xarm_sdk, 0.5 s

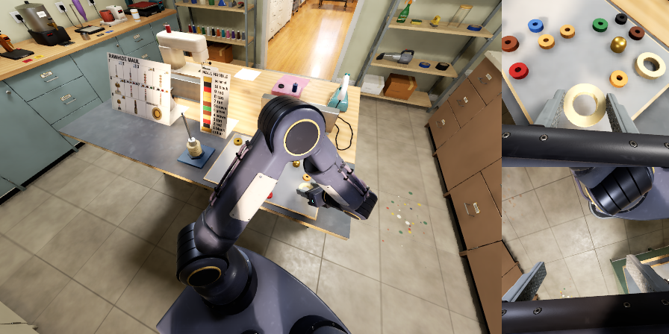R 179 -281 349, 0 0 -100, 0 100 0, 110. L 455 83 65, 34 62 -70, 88 -48 0, 55. Camera 34 41 653, 51 36 -78, 57 -82 0
right.set_servo_cartesian([179.1, -280.9, 349.3, 179.9, -0.2, -180.0])
right.set_gripper_position(850)
left.set_servo_cartesian([454.8, 82.8, 64.6, 179.8, -45.3, 61.6])
left.set_gripper_position(428)

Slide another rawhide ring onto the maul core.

right.set_servo_cartesian([178.9, -280.1, 349.5, 180.0, -0.1, -180.0])
left.set_servo_cartesian([435.8, 195.0, 116.9, 179.7, -45.1, 68.1])
left.set_gripper_position(354)
